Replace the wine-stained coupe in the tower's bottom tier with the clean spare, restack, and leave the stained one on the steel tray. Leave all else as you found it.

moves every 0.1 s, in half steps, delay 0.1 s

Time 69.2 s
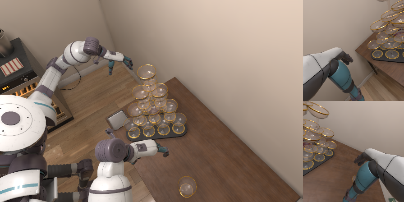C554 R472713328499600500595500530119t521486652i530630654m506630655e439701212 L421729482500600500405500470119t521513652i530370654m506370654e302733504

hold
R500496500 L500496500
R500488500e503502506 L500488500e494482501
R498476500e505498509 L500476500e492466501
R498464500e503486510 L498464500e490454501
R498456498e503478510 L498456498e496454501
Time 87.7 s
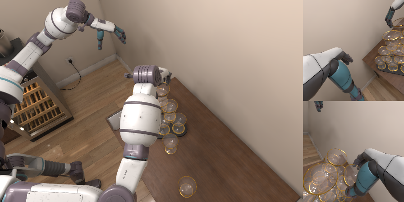C554 R489690404501600500546500589078t522508653i530607655m505607654e453671275 L421676482500600500405500470119t521513652i530370654m506370654e301680501

R592486435500514500500
R594494433500516500500
R594496433500516500500
R591510438500516498500
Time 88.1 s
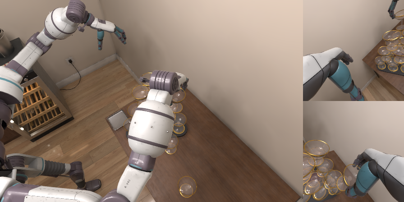C554 R508687391500600500555500584078t521508653i530607655m505607654e452669269 L421676482500600500405500470119t521513652i530370654m506370654e301680501

R587528440500518498500
R577554445500518498500
R565576455500516498500
R548596467500512498500
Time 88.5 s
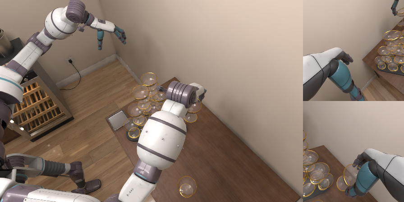C554 R525695379500600500564500576078t521508653i530607655m505607654e452670265 L421676482500600500405500470119t521513652i530370654m506370654e301680501

R533604477500510498500
R520610485500508498500
R511612492
R504614497t502513500i499491500e486558498
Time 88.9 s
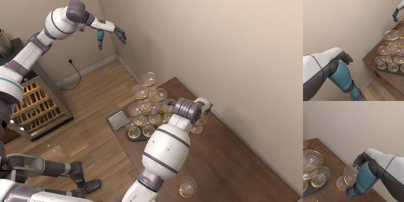C554 R531716375500600500569500572078t521508653i530607655m505607654e450679262 L421676482500600500405500470119t521513652i530370654m506370654e301680501

R502614500
R500610500
R500600500
R500574500
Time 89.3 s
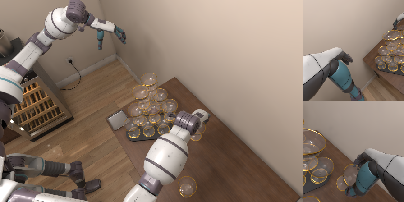C554 R532739374501600500569500572078t523508653i530607655m505606655e447690263 L421676482500600500405500470119t521513652i530370654m506370654e301680501

R500548500
R500520500
hold
Rt499513500m501496500
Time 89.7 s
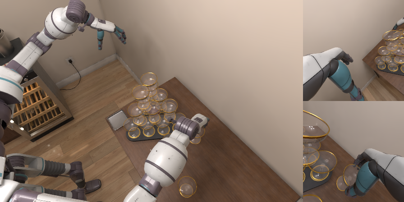C554 R532748375501600500569500572078t523508653i530607655m505606655e445694263 L421676482500600500405500470119t521513652i530370654m506370654e301680501

hold
hold
R500504500
R502510500
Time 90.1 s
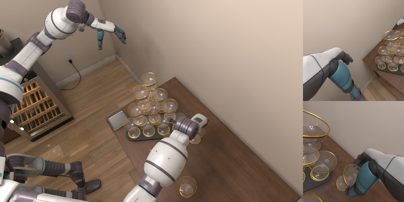C554 R532748375501600500569500572078t521508653i530607655m506607655e445694263 L421676482500600500405500470119t521513652i530370654m506370654e301680501

R500520502498500498500
R500526502
R500524502
R500518500
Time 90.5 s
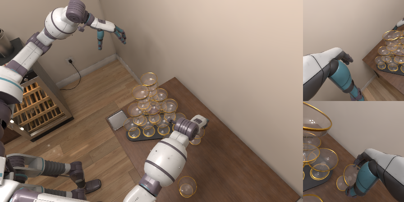C554 R532752375502600499569500572078t521508653i530607655m506607655e445696264 L421676482500600500405500470119t521513652i530370654m506370654e301680501

hold
hold
hold
R500500500500498500500t501509500i499493500m500497499
Rt500503500i500498500m500499500
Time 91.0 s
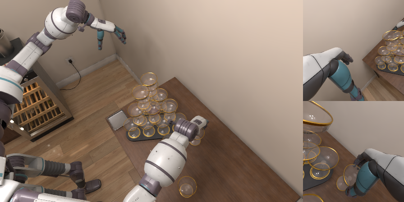C554 R532754375502600499569500572078t521508653i530607655m506607655e445697264 L421676482500600500405500470119t521513652i530370654m506370654e301680501

Rt500499500i500501500m500501500
hold
Ri500501500m500501500
R500496500t500499500i500501500m500501500
